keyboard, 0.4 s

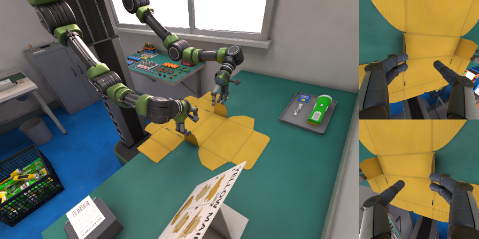R -12 504 567, 25 93 28, -61 37 -70, 51, tips 0 -39 145, 12 29 145, -12 29 145. L 132 503 727, -25 93 -29, -61 -38 -69, 52, tips 0 39 146, 12 -30 145, -12 -31 145. Base. Camera 602, -8 63 77, 99 12 0

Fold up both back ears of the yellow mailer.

R> d3 w4 z5 index 0 6 1 middle 0 6 1 L> a2 s4 z4 index 0 -5 1 middle 0 -4 1
